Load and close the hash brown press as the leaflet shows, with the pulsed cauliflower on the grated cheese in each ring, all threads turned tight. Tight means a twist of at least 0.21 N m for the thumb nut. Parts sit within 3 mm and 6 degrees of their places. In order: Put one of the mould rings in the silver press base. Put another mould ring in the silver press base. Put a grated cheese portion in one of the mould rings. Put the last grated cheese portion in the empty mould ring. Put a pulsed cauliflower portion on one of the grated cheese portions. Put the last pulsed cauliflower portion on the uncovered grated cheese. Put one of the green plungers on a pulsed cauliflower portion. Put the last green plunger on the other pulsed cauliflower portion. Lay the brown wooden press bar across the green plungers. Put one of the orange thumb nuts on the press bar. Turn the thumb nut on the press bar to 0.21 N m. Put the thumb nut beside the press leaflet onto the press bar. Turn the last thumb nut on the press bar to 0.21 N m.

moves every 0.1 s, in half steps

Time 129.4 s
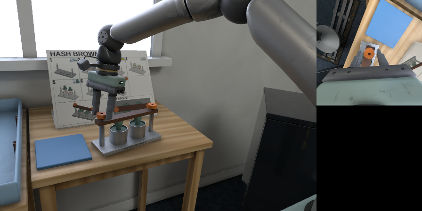C521 R463577416491598485415500552045e544490386

R500500500515490492500
R499500502517488491500
R502498501515490492500
R500498500512494495500
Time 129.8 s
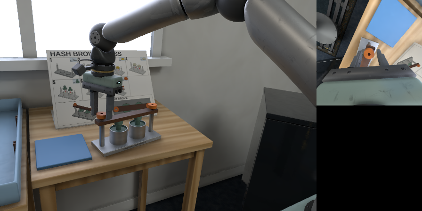C521 R463577416499600497410500544045e541489381

R500500500507496498500
hold
R500500500
hold
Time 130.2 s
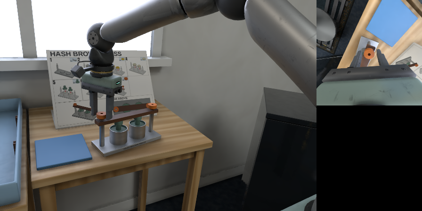C521 R463577416500600500410500543045e541488380

R500500500500498500497
R500500500500482500500
R500500500500460500500
R502502501500434500500
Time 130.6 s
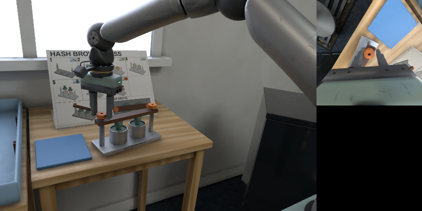C521 R463577416500600500404500529042e541488381

R500502500500414500500
R499500502500408500500
R498498499500410500500
R500500500500426500500
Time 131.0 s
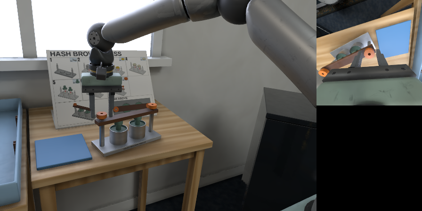C521 R463577416500600500407500463042e544490386

R500500500500448500500
R500500500500472500500
hold
hold
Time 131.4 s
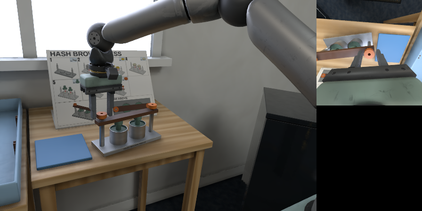C521 R463577416500600500419500441042e544491387

R500500500500502500460
hold
hold
hold
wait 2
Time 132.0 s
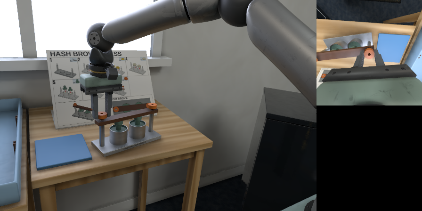C521 R463577416500600500419500441030e544491387

R500500500500528500500
R500500500500558500500
R500500500500582500500
R500500500500600500500
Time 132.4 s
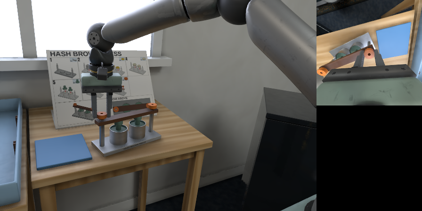C521 R463577416500600500403500476030e543490385

R500500500500608500500
R500500500500610500500
R500500500500610500500
R500500500500608500500
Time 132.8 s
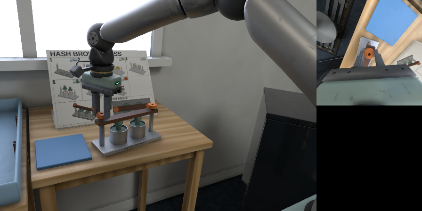C521 R463577416500600500412500547030e540488380

R500500500500608500500
R500500500500610500500
R500500500500610500500
R500500500500608500500
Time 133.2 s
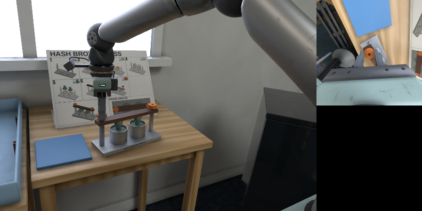C521 R463577416500600500486500599030e537487374

R500500500500608500500
R500500500500610500500
R500500500500610500500
R500500500500610500500
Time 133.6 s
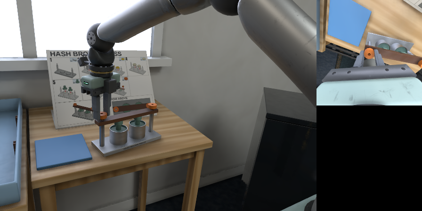C521 R463577416500600500564500577030e534486369

R500500500500610500500
R500500500500608500500
R500500500500608500500
R500500500500610500500
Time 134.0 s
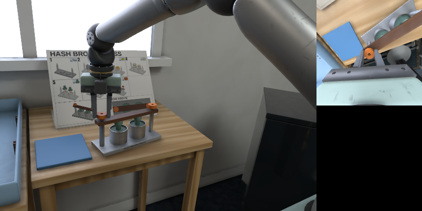C521 R463577416500600500600500505030e530487364

R500500500500610500500
R500500500500608500500
R500500500500608500500
R500500500500610500500
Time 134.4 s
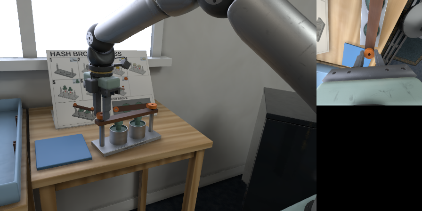C521 R463578416500600500571500429030e527488359

R500500500500610500500
R500500500500610500500e481512473
R500500500500610500500
R500500500500606500500
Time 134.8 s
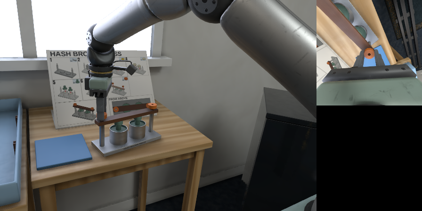C521 R463578416500600500495500400030e523491354

R500500500500590500500
R500500500500570500500
R500500500500538500500
R500500500500512500500
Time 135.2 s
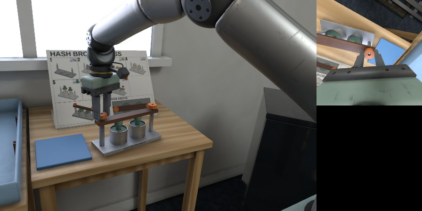C521 R463578416500600500446500416030e521492351

hold
hold
R500500500500500500511
hold
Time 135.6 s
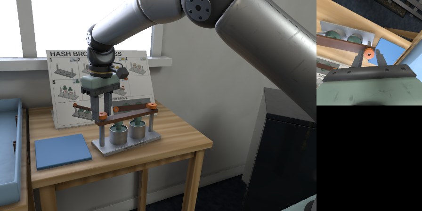C521 R463578416500600500445500417041e521492351

hold
hold
R500500500500486500500
R500500500500462500500
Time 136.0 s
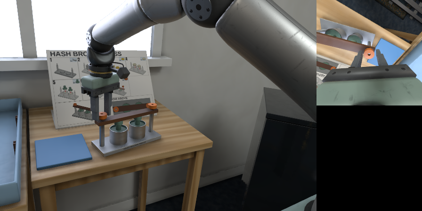C521 R463578415500600500452500412041e521492352

R502500501500436500500
R501500502500410500500
R500500500500396500500
R500500500500392500500
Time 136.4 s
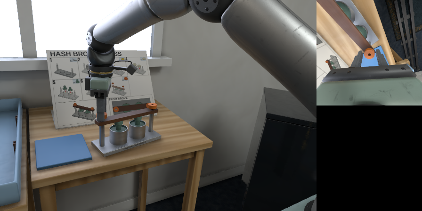C521 R463578416500600500519500402041e524490355

R500500500500392500500
R499498502499390502500
R500498500500390500500
R500500500500392500500
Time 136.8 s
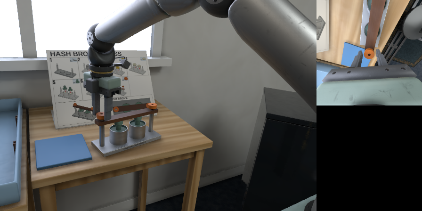C521 R463578416500600500586500449041e528488360

R500500500500392500500
R500500500500390500500
R501500498500390500500
R500500500500392500500
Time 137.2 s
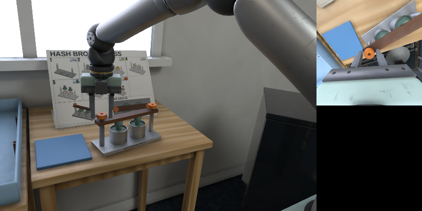C521 R463578416500600500596500529041e531487365

R500500500500392500500
R500500500500392500500
R500500500500390500500
R500500500500390500500e509502517
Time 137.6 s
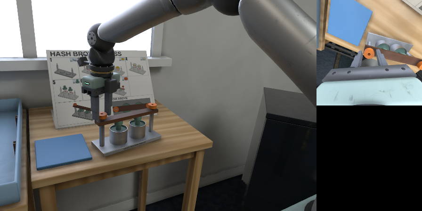C521 R463577416499600500543500590041e535486371

R500502500500392500500
R500500500500392500500
R502500501501392498500
R500500500500390500500
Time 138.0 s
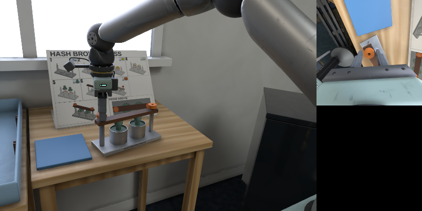C521 R463578416500600500462500593041e537487375

R498500499500390500500
R499500502500392500500
R500500500500392500500
R502500501500390500500
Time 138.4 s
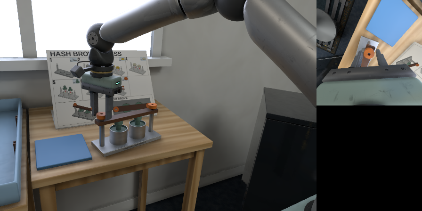C521 R463577416500600500410500544041e540489380

R501500498500390500500
R498500499500392500500
R500500500500392500500
R502502501500390500500
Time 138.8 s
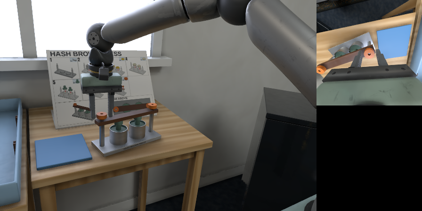C521 R463577416500600500412500453041e543491385

R500502500499402502500
R500500500499424502500
R500500500500450500500
hold
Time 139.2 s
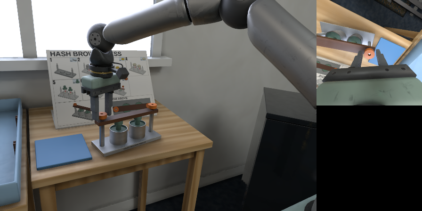C521 R463578416500600500445500416041e546493389

R500500500500496500500
hold
R500500500500500500460
hold
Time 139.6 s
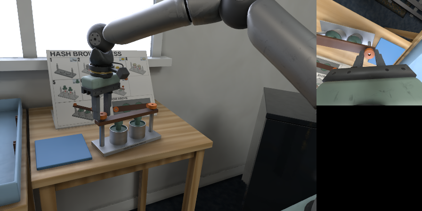C521 R463578416500600500445500416032e546493389

hold
hold
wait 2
R500500500500526500500
R500500500500554500500
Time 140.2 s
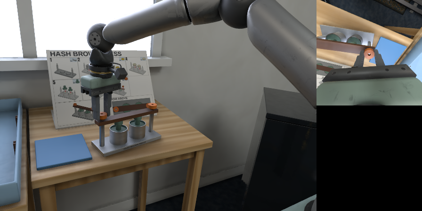C521 R463578416500600500439500421030e545492389

R500500500500578500500
R500500500500598500500
R500500500500608500500
R500500500500610500500
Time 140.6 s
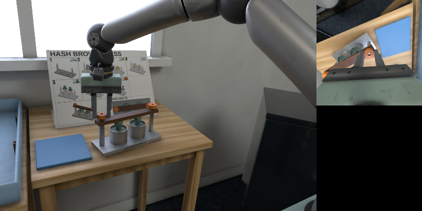C521 R463578416500600500401500489030e543490384

R500500500500608500500
R500500500500608500500
R500500500500610500500
R500500500500610500500
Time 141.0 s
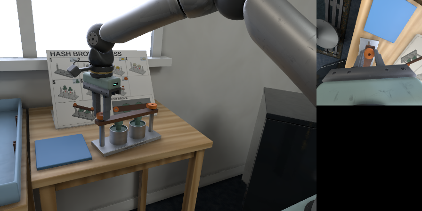C521 R463578416500600500425500566030e540488379

R502500501500608500500
R502500501500608500500
R502500501500610500500
R500500500500610500500
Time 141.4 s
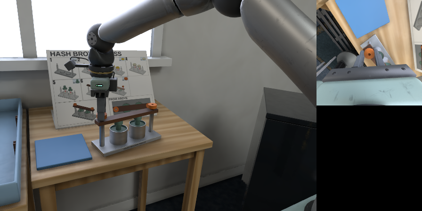C521 R463578416500600500499500600030e537487374

R500500500500608500500
R502500501500608500500
R502500501500610500500
R502500501500610500500
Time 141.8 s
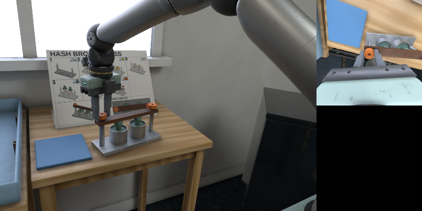C521 R463578416500600500566500575030e534487369

R500500500500610500500
R500500500500610500500
R500500500500608500500
R500500500500608500500
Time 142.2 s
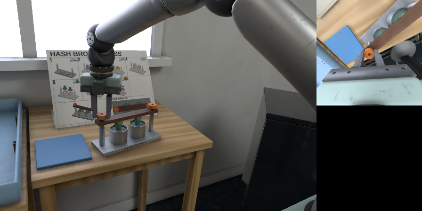C521 R463578416500600500600500492030e530487364

R500500500500608500500
R500500500500610500500
R500500500500610500500
R500500500500608500500
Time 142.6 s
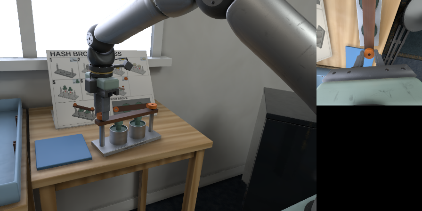C521 R463578416500600500561500421030e527488359

R500500500500608500500
R500500500500610500500
R500500500500610500500
R500500500500606500500e480514475
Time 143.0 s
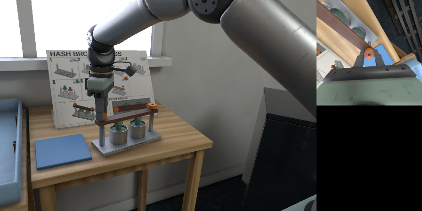C521 R463578416500600500482500402030e523490355

R500500500500588500500
R500500500500564500500
R500500500500534500500
hold
